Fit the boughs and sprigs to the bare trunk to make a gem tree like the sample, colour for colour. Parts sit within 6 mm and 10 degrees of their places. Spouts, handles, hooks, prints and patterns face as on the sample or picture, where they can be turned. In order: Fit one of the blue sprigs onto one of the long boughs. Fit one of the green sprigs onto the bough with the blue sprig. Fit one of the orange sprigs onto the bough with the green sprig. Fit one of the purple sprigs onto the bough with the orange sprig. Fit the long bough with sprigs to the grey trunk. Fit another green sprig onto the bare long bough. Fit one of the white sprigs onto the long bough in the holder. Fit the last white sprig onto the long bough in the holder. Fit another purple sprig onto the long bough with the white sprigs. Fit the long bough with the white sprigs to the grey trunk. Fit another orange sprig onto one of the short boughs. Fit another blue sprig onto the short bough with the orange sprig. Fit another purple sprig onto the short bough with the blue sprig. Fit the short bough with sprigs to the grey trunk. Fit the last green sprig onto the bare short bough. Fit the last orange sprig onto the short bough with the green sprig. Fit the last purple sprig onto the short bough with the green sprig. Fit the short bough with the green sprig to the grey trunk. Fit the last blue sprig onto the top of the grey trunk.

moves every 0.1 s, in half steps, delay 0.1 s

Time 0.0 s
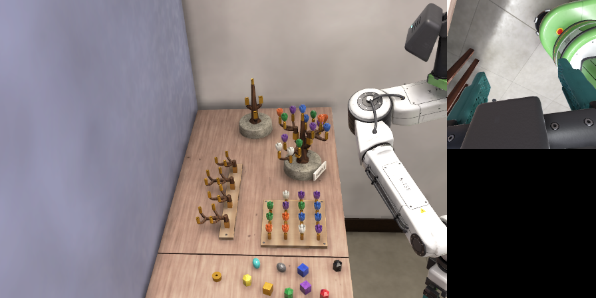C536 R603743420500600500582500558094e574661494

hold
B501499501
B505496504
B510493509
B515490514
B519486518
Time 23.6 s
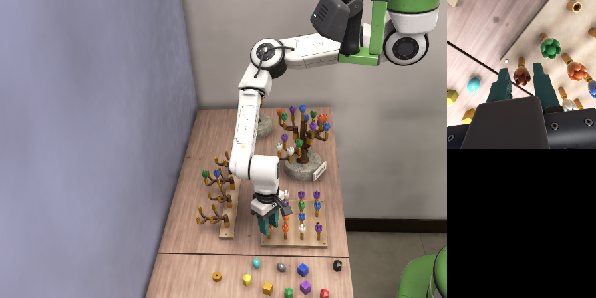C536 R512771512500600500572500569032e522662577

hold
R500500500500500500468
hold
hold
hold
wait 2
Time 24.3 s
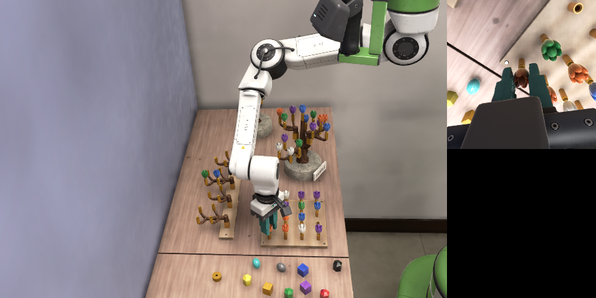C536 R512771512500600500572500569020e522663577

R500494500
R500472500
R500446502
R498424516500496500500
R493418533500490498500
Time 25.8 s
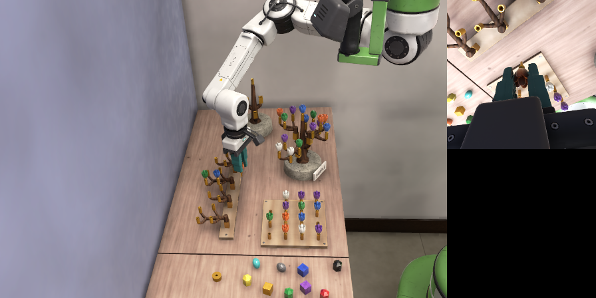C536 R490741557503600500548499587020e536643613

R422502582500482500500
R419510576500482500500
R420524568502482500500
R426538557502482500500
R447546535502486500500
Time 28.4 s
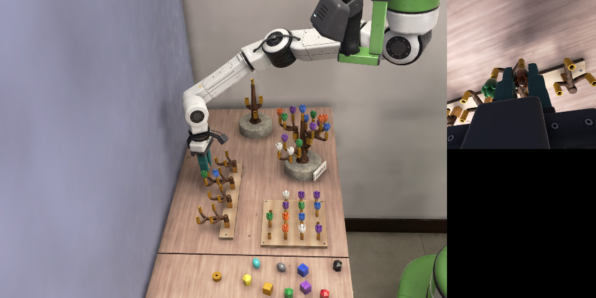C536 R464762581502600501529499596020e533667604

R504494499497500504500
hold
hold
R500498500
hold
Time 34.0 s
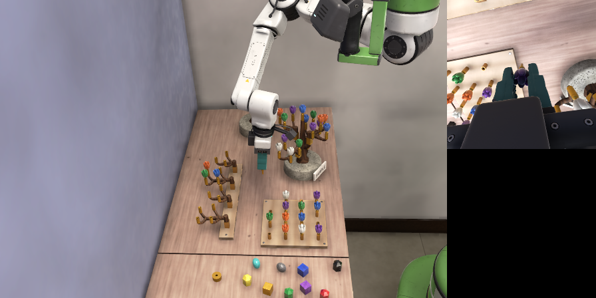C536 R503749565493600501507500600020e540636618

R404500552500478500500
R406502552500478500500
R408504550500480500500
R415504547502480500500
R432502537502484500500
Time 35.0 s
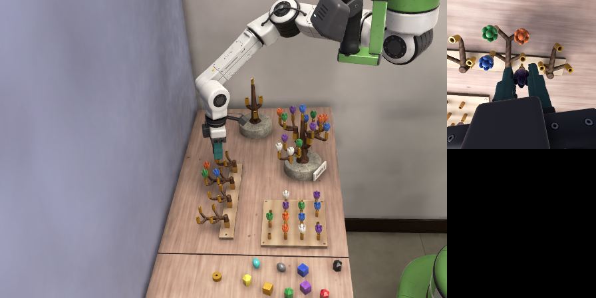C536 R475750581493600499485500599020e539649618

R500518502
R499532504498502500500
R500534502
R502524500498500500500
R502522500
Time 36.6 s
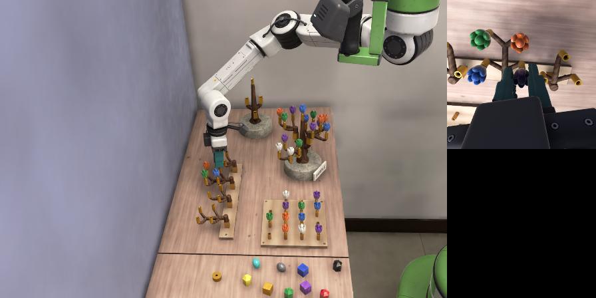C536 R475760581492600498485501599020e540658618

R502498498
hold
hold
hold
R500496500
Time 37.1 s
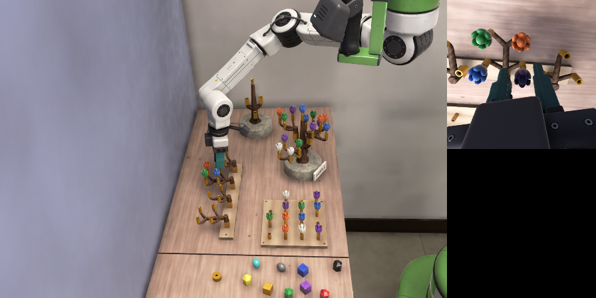C536 R475760581491600499485500599032e541658618

R500478500
R502462502500500500495
R511466506500504498500
R523484509501508496500
R541508510499514492500
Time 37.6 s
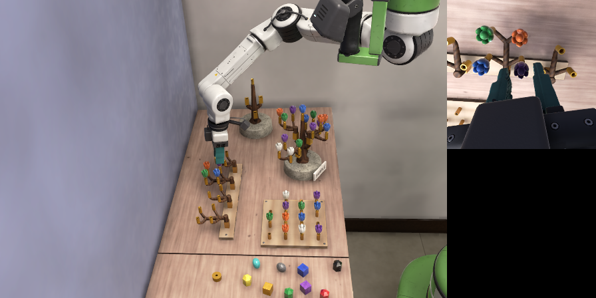C536 R477754582492600499487500599031e542653621

R554528503499522490500
R543542480500524488500
R518546458499522490500
R497538451499520490500
R489524460499516492500
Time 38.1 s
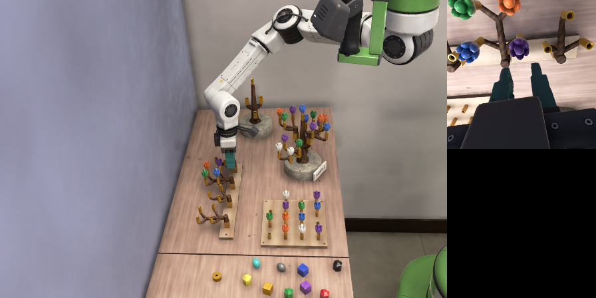C536 R485763576501600499508501600027e540659617

R489510474
R497504492500504500500
hold
R500498502500500500500
hold
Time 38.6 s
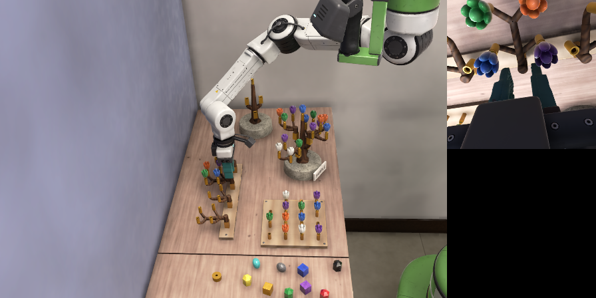C536 R484765573503600499512501599027e538661614

hold
R500520500
R500540500
R502542500498500500500
R500528500
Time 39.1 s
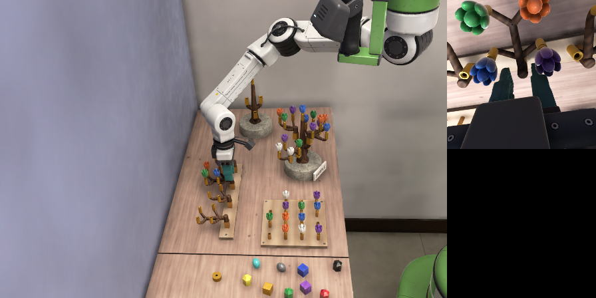C536 R483770573503600499512501599027e538666613

R500514498
R500504498
hold
R500500500500500500473
hold
hold
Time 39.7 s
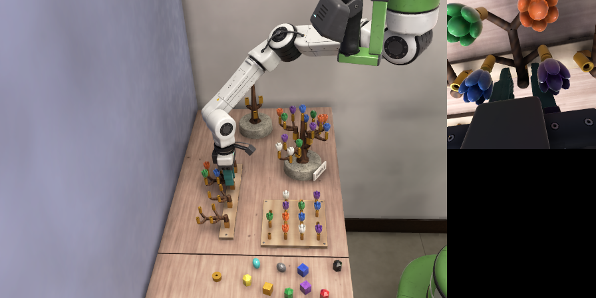C536 R483773573503600498512502599027e538667612

hold
hold
hold
R502494500
R502472500
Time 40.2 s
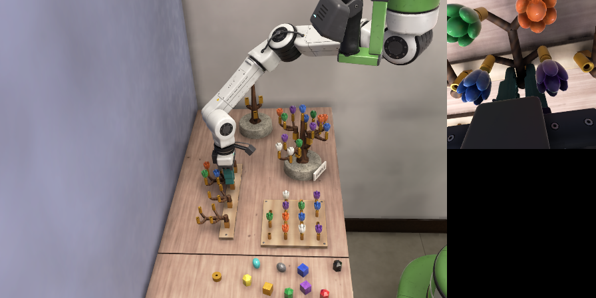C536 R483773573503600498512502599014e538667612

R500444502
R494422511
R488414527
R479412548
R475416565
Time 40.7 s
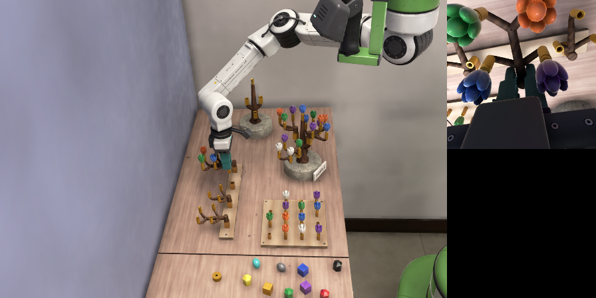C536 R481754578503600498512501599014e540655618

R473422579
R476426586
R482430590
R487434593
R491438594502504500500
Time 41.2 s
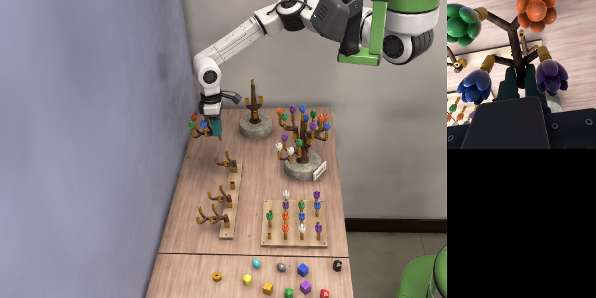C536 R475735601503600498512502599014e547646626

R498442593502512500500
R502446587500524502500e525468522
R507450586500534502500e527472522
R513456584502538500500
R519460583502538500500
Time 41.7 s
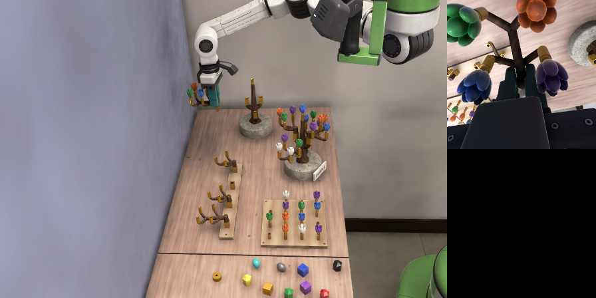C536 R476721625503600498534501594014e554639632

R523462582502538502500
R529464585502538502500
R535472583500538500500
R541480582500538500500
R546488581502538500500
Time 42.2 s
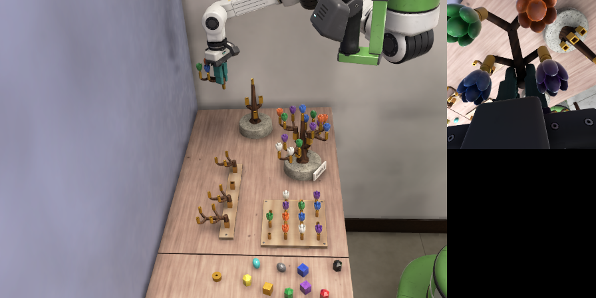C536 R484713647501600498565501576014e564636639

R552496580502538500500
R555512574502538500500
R557528568502538500500
R555546558502538500500
R550560549502540500500e530524516
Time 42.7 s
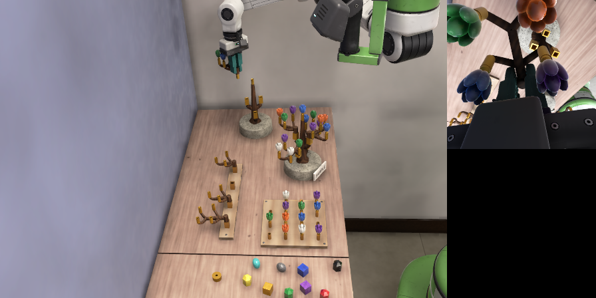C536 R498718666500600499587500549014e575638645

R540574536502540500500e519530511
R531580526502538500500
R524584517502536500500
R516582512502534500500
R507568505502528500500
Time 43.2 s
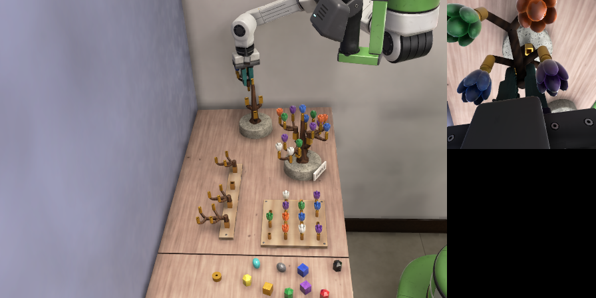C536 R506742673500600499599500514014e577649646

R502548502502520500500
R502524500502510500500
hold
hold
R500496500500500500500
R500498498
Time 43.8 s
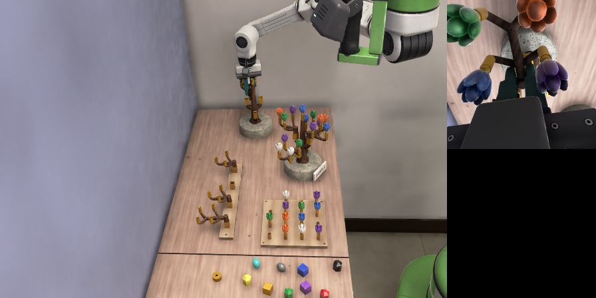C536 R506746673500600500600500507014e577653646

R511506495500502502500
R519516493
R517518496
R506518499
R500516500
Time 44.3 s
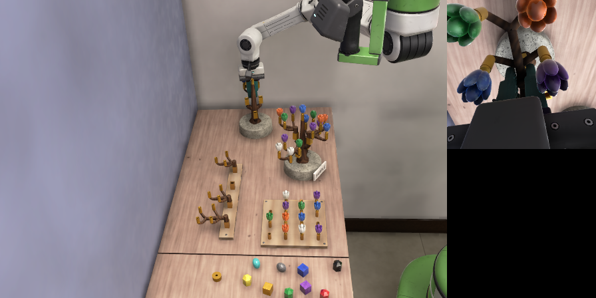C536 R509750672499600500600501506014e579655647

R500516500502500500500
R500516500
R500518500
R500520500
R500520500
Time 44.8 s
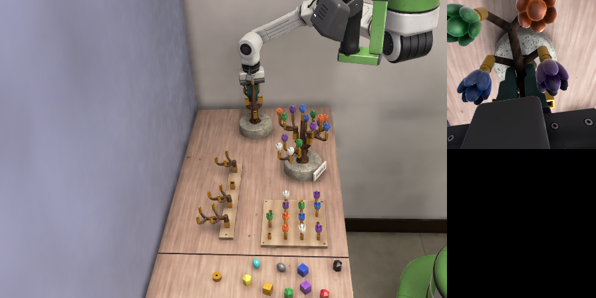C536 R509754672499600500600501506014e578658646

hold
hold
hold
R502512500
R502518498
R502516498
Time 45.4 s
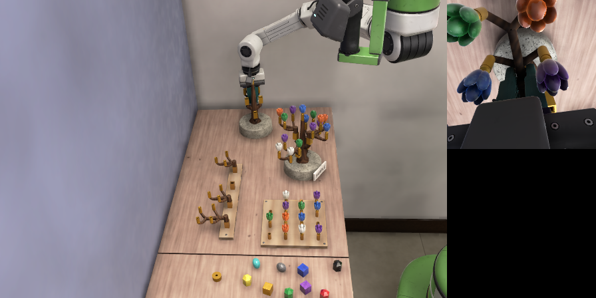C536 R509756672499600500600501506014e578659646

hold
hold
R500504498
R500500500500500500513
hold
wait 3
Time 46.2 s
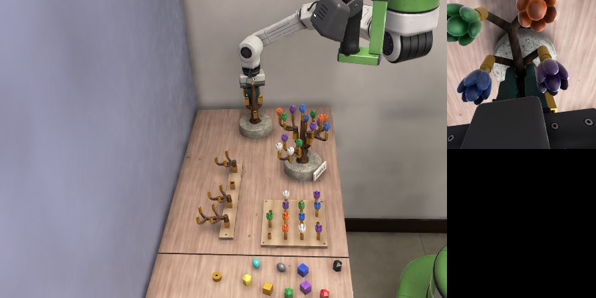C536 R509757672499600500600501506020e578659646

hold
R502494498
R502474500
R500448500500500500505
R501420496
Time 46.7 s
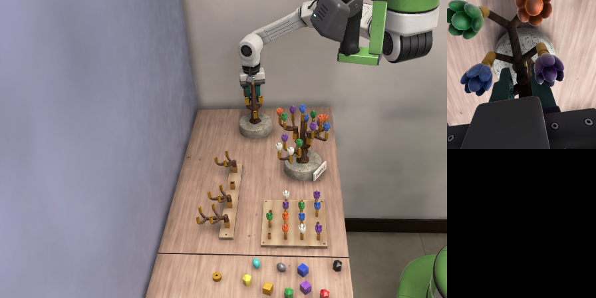C536 R509749672499600500600501506032e579655647

R500402488
R502394474
R501400460
R502412440e514422498
R502428424e511426493
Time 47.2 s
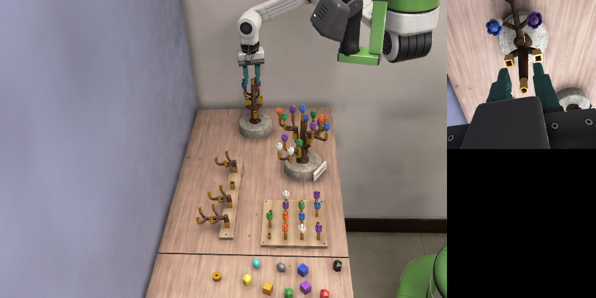C536 R509726663499600501600501506032e585635648

R500446407e505438491
R502464399e500448488
R502480393e495470491
R503492391e493490495
R503504391498492500500e483498494
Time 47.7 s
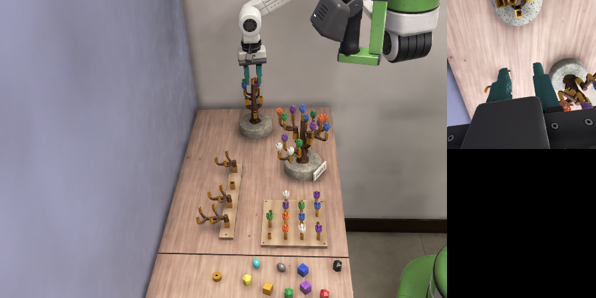C536 R510717637499600501600501506032e585624646

R503512389498484500500
R501516391500476500500
R503520391500472498500
R502526393500470498500
R502528395498468500500
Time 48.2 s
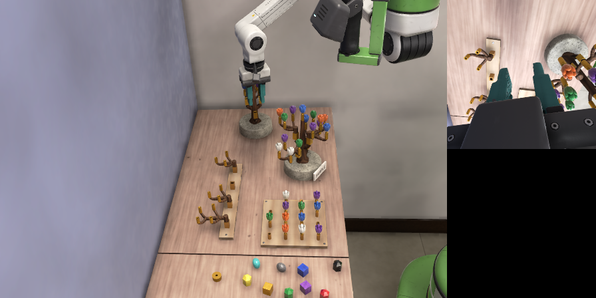C536 R511722608500600501596500527032e575623642

R502530395498468500500
R504532396500470500500
R504536396500470500500
R504538398500470500500
R502538399500470500500
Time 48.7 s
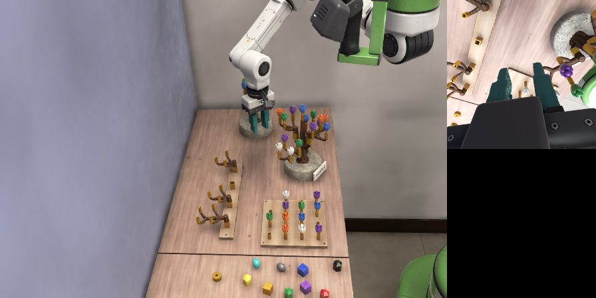C536 R512732580500600500585500553032e558629633

R502540397500470500500
R502542399500468500500
R503544400500468500500
R503544402500470500500
R503546402498470500500
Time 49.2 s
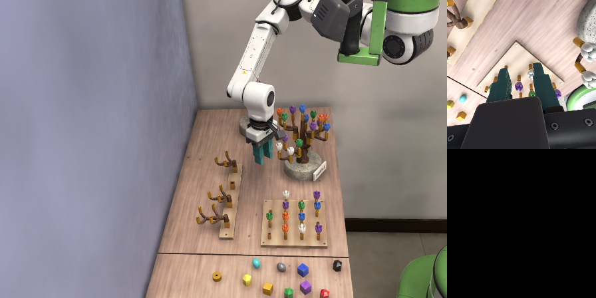C536 R513743554500600500566500575032e539639617

R501548403498470500500
R503550404500470500500
R502552407500470500500
R501554417500472500500
R502548440500478500500
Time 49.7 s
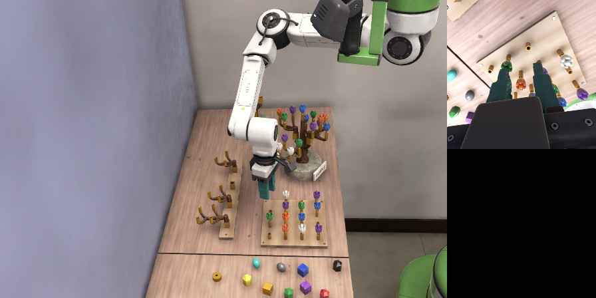C536 R513757529500600500544500590032e527653597

R501536462500484500500
R500520484
hold
hold
R500498500
R500502500
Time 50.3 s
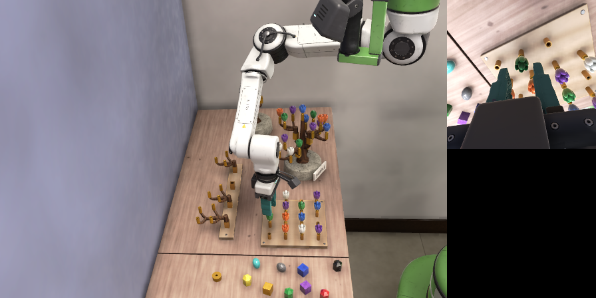C536 R513762524500600500537500593032e525657591

R500524500
R500544500
R502544500
R502530500500498502500
R500516500
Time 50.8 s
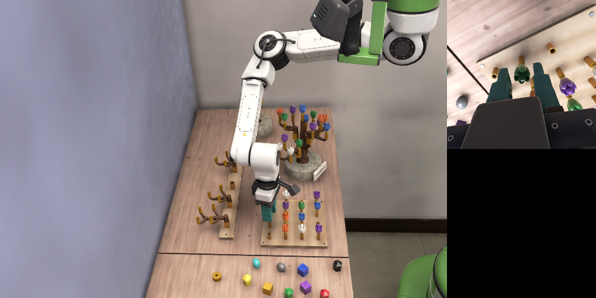C536 R514771524500600500537500593032e525663589

R500506500500500500500
hold
R500498500500500500468
hold
hold
hold
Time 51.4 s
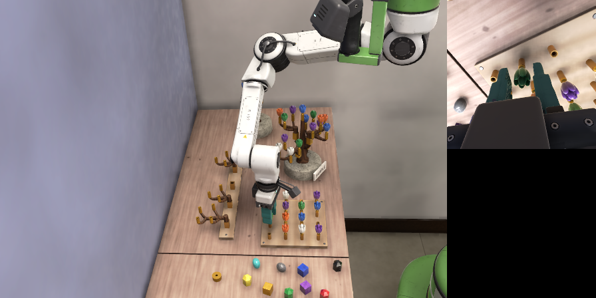C536 R513771524500600500537500593028e525663589

hold
hold
R502496500
R500478500
R498456500
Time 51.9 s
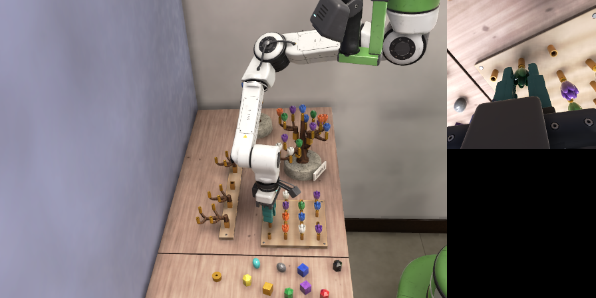C536 R513770524500600500537500593020e525662590

R494444499500496500500
R484442500500490500500
R458448498500482498500
R430456497498474498500
R412466496498470498500
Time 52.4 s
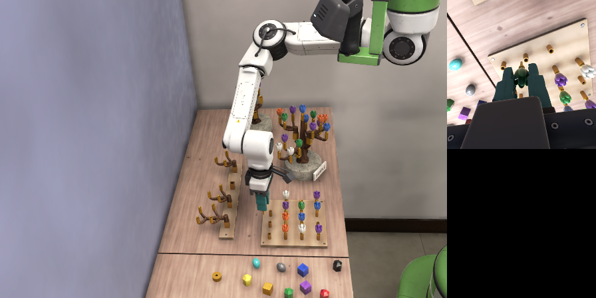C536 R505756524501600500525500597020e525654591

R404474495500470500500
R402482495500470500500
R402484495500470500500
R406488497500470500500
R412490494500472500500
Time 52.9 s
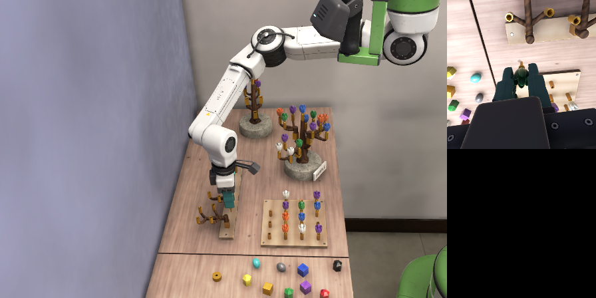C536 R479751522503600500498500600020e522657583

R432492497500478500500
R452494498500484500500
R476496499
R492500499
hold
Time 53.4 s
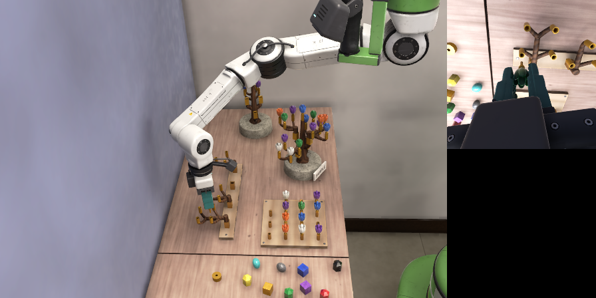C536 R468750522503600500486500599020e521660575

hold
R500516500
R500530500
R500532500
R500522500
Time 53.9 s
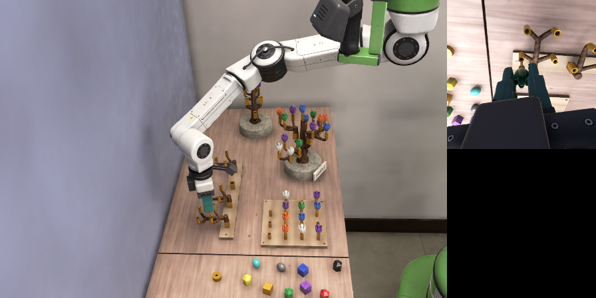C536 R468755522503600500486500599020e522664574

R500522498
R500524498
R500524500
R502520500
R502512500
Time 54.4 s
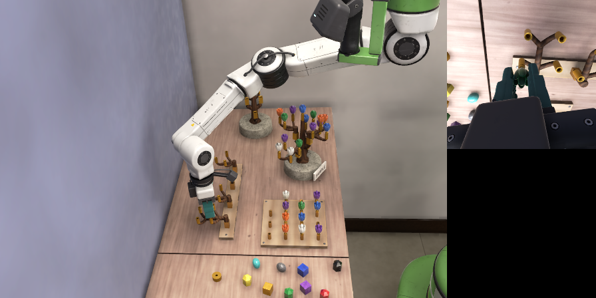C536 R468760521503600500486500599020e522667572

hold
hold
R502504500500500502500
R502498502499500504512
R502498502499500504500
hold
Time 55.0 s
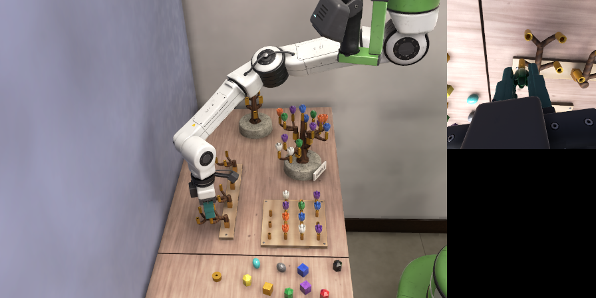C536 R468760522501600500486500599020e522666573

hold
hold
hold
R502496500
R502478500
R502460498
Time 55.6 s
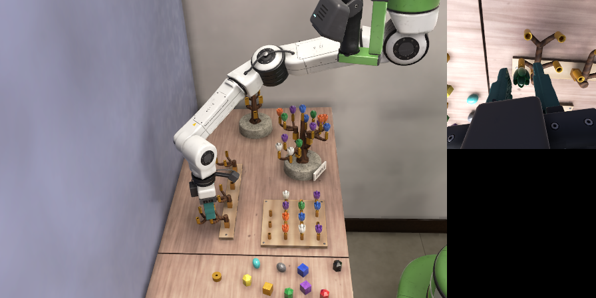C536 R468758522501600500486500599032e522665574

R513454496502504502500
R529464494500508502500
R554478489499514504500
R579494484499518506500
R593504482499520508500
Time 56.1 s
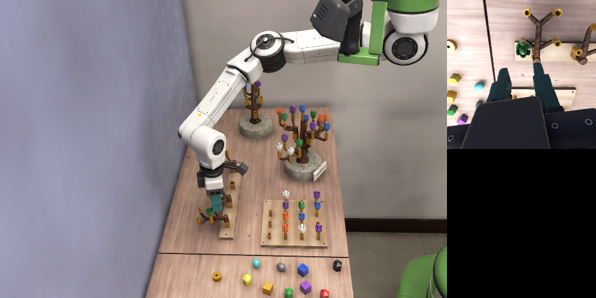C536 R479750519497600500495500600032e522656581

R597510483499520508500
R599516481501520508500e498474498
R598518479501520508500e496478487
R598520479501522506500e494488481
R597522483501522506500e493496475
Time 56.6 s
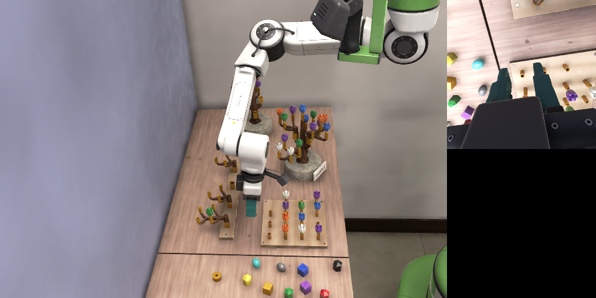C536 R505755515489599501514500599032e522650581

R597520483501522508500e493502465
R597522483503522508500e491512460
R593520482503520506500e494526455
R587520484503520506500
R566516489501516504500
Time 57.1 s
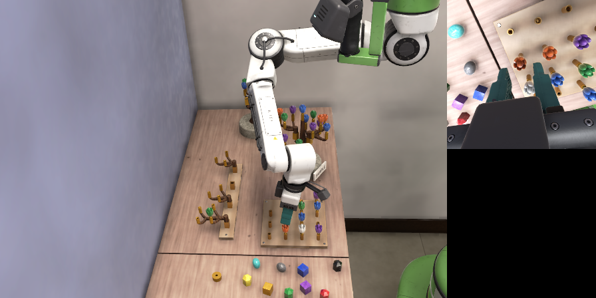C536 R530760510483598506532500595032e520654571

R547512492502512502500
R525506495
hold
hold
hold
R502524500
